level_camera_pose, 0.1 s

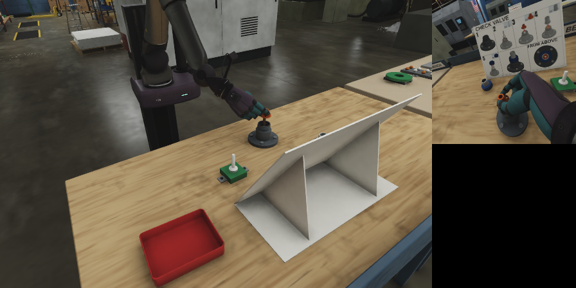R 151 391 769, 77 59 24, 29 0 -96, 4, tips 15 32 124, 16 59 125, 7 45 63, -10 42 56, -22 42 51. Base. Camera 1374, -2 56 83, 100 4 0
R538598442577559524529500404004t500500500i500500500m500500500r500500500l500500500 B500500500

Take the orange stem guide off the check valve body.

R546594432576559525531500405000t501512496i501489496r500502499
